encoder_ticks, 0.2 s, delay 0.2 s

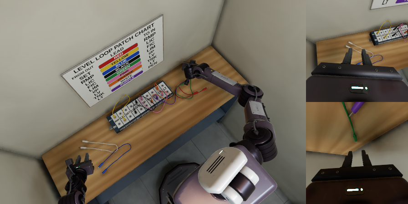R joints 46 43 -57 64 -30 -58 116, 658 -443 69, 44 -53 -72, 77 64 0, 29. L joints 107 102 -117 118 -36 -3 -98, 497 384 237, 67 -24 -70, -34 -94 0, 29. Torso joints 860. Base. Camera 140 148 1319, 34 -17 -93, -57 -82 -5
2567,2537,1396,2772,1710,1387,3370,29,3261,3210,715,3393,1634,2009,930,29,860,0,0,2048

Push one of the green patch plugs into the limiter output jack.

2555,2521,1324,2717,1808,1463,3317,22,3261,3209,715,3392,1634,2009,931,29,860,0,0,2048
